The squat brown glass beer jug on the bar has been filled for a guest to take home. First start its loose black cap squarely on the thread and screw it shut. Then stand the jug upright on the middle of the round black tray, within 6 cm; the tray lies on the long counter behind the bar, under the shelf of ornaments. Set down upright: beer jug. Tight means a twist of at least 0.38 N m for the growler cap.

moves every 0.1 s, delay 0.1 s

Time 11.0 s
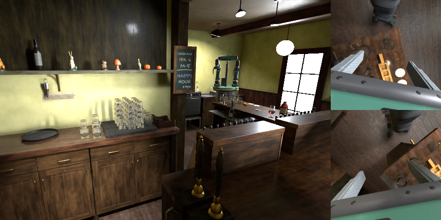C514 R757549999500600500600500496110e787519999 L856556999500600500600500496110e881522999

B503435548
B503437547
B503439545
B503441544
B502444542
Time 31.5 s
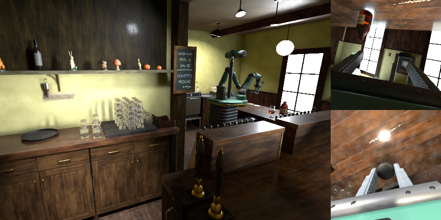C514 R870615982500600499520499402043e814541930 L851608966594534494507500600110e740520974

B497432494
B498435494
B498438494
B498442494
B498448495
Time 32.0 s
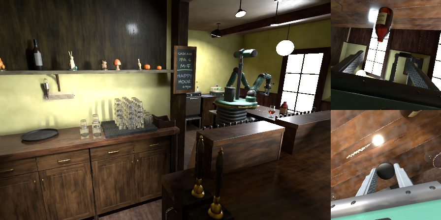C514 R890615946500600500518500402043e832541895 L871608930593535492509499600110e759520942

B499454496
B499460496
B499467496
B499474497
B500482499
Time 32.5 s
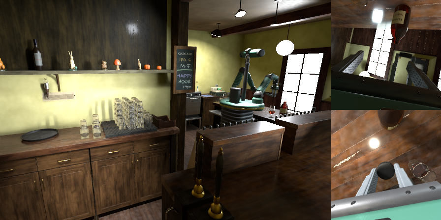C514 R902615923500600500516500401043e843542873 L882608908593535490511499599110e772520920

B500491500
hold
hold
hold
hold
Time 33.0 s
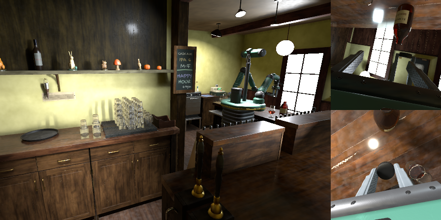C514 R902615922500600499516499401043e845542868 L883608906593534490511500599110e774520916

hold
hold
hold
hold
hold
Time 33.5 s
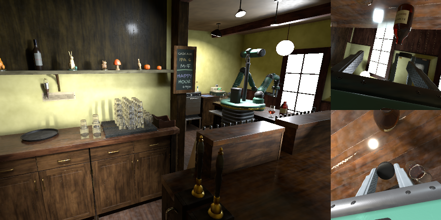C514 R903615921500600500516500401043e845541868 L883608905593534490511500599110e774520915

hold
hold
hold
hold
L503505501e511503506
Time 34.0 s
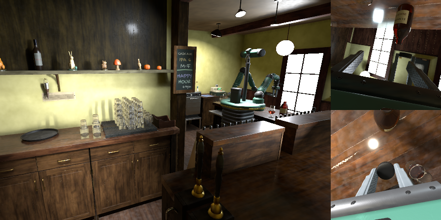C514 R903615921500600499516499401043e845541868 L883608906593534490511500599110e774520916

L507513504
L514524509500499500500
L520533511
L525539513500499500500
L526541514
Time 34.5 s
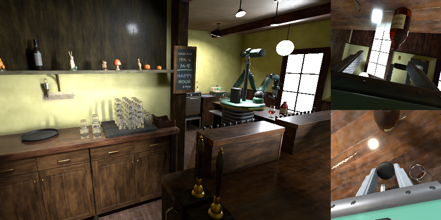C514 R903615921500600500516500401043e845541868 L891620909593535491510500600110e787525917

L527541513
L528540512
L530538511
L532537511
L532535510
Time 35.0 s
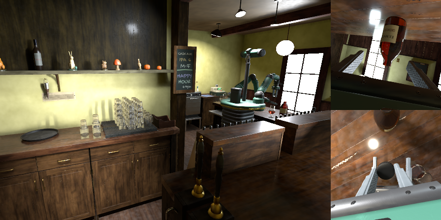C514 R903615921500600500516500401043e845541868 L907642916593534491509500600110e811543920

L530532508
L523523506
L514514504
L506505501
hold
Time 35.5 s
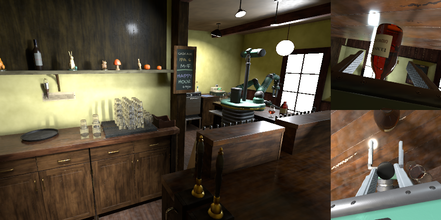C514 R903615921500600500516500401043e845541868 L920655919593534491509500600110e822560922

hold
L498498500
hold
L502500500
L507501499
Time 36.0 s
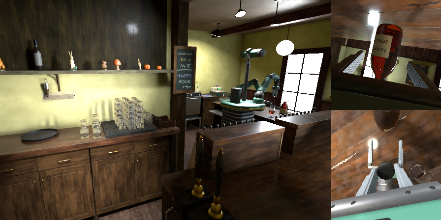C514 R903615921500600500516500401043e845541868 L920655919593535491509500600110e823561922

L516502498
L526504497
L532506497
L536505497
L534504497
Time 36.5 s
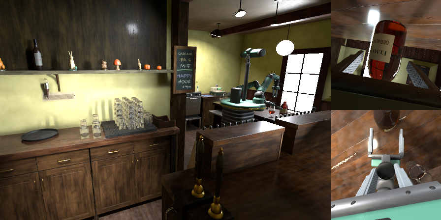C514 R903615921500600500516500401043e845541868 L933658918593534491509500600110e826567922

L528503498
L522501498
L518500499
L512500499
L505499500
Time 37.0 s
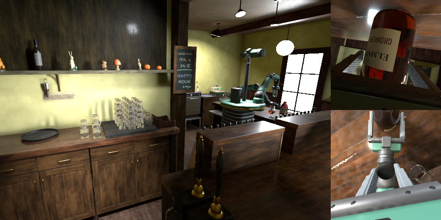C514 R903615921500600500516500401043e845541868 L947661917593535491509500600110e829579921

hold
hold
L498498500500501500477
hold
hold
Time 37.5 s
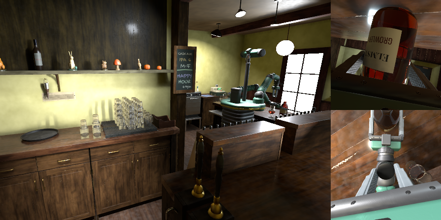C514 R903615921500600500516500401043e845541868 L948661917593535491510500599096e829580922

hold
L497497500500500500490
L495495500500500500490
L488491501
L480487502
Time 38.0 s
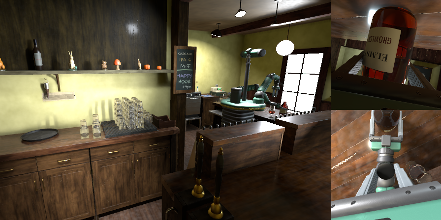C514 R903615921500600500516500401043e845541868 L947661917593535491510500599096e829579922

L473485502
L469487502500500498500
L465489502
L465491503
L467493503
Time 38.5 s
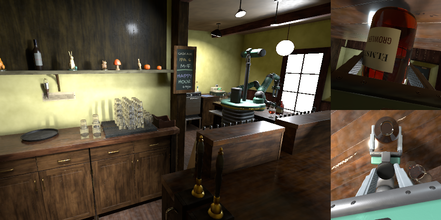C514 R903615921500600500516500401043e845541867 L930658918593536491510500599096e825566923

L468495503
L468494503
L467494503
L469497502
L474501502
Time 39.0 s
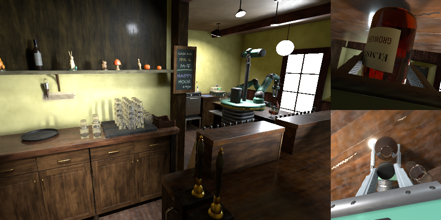C514 R903615921500600499516500401043e845541868 L915658920593536491510500599096e823561923

L481503502
L488502501
L494500500
hold
hold
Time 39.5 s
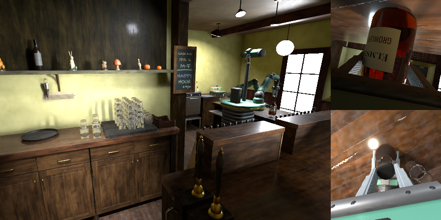C514 R903615921500600499516499401043e845541868 L908661920593535491510500599096e823561924

R498503499
R499508499
R500516498
R500522498
R499525499
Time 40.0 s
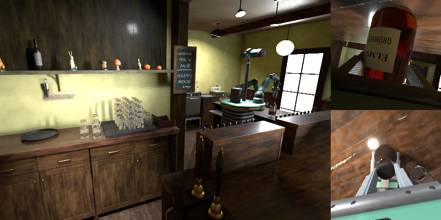C514 R903621921500600499516499401043e846542868 L908661920593535491510500599096e823561924

R499525499
R499519499
R499511500
R498506500
R498505500
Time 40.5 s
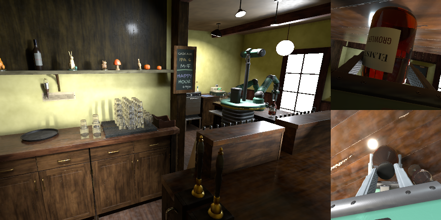C514 R904631921500600500516499401043e848544868 L908661920593535491510500599096e823561924

hold
hold
hold
R498502500
R498505500500502500500
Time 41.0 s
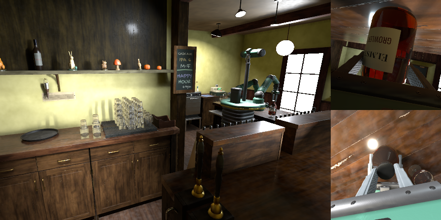C514 R903633921500600500516500401043e848544869 L908661920593535491510500599096e823561924

R499504499500511500500
R499500499500523500500
R499500499499538500500
R499501500499550500500
R499501500500555500500
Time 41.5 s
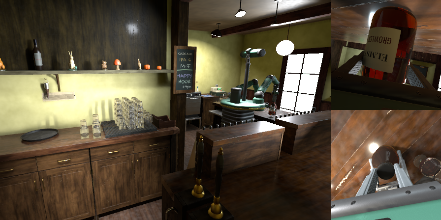C514 R903634921500600500475500403043e847544870 L908661920593534491510500599096e823561924

R499501500500556500500
R500501499499557500500
R500501499499557500500
R500501499500557500500
R500501499500557500500e494505512
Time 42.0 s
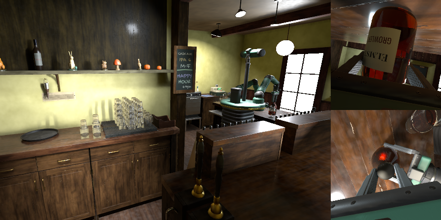C514 R903634921500600500402500481043e843545874 L908661920593534491510500599096e823562924

R500501499500557500500
R500501499500556500500
R500501499500556501500
R500501499500557500500
R499501499500557500500
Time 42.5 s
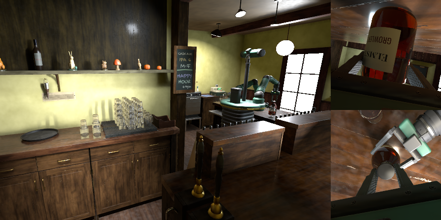C514 R903634921500600500425500566043e840546878 L908661920593535491510500599096e823562924

R499501499500557500500
R500501499500557500500
R500501499500557500500
R500501499500556500500
R499501499501556500500
